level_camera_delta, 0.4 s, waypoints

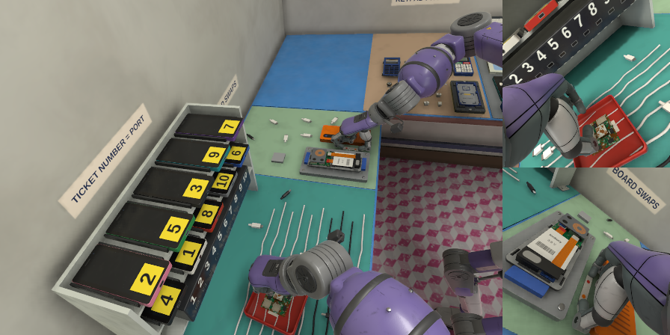R 202 721 731, -5 100 2, -95 -5 30, 26, tips 16 18 107, 17 74 108, 6 43 72, -10 41 64. L -50 657 282, 0 100 0, 89 0 -46, 12, tips 18 -28 107, 18 -66 108, 6 -44 74, -10 -40 66. Base. Camera 719, -11 71 69, 99 15 0

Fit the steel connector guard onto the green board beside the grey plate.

R500488500500501500485t501510498i501489496m500500495r500500495 L500500500500499500499t500500500m500500500r500500500 B500500500
